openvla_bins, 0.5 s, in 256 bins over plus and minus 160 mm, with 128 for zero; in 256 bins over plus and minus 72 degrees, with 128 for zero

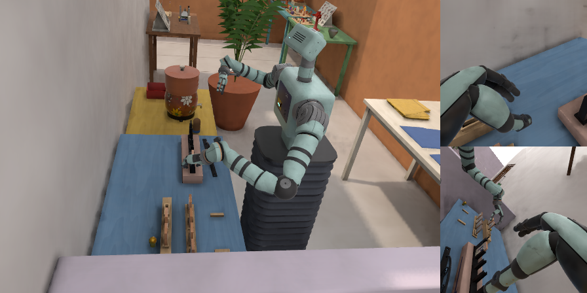R 4 -295 1872, -20 98 3, -14 0 -99, 81, tips 13 -10 103, 18 89 104, 3 90 105. L -121 80 1518, -13 42 90, 99 2 14, 33, tips 12 -17 104, 18 -62 105, 3 -62 106. Base. Camera 1113, 9 -83 -55

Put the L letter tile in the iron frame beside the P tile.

128 128 128 128 128 128 255 128 128 128 128 128 128 128 128 128 127 202 95 128 127 128 103 128 128 128 128 128 128 128 128 128 128 128 128
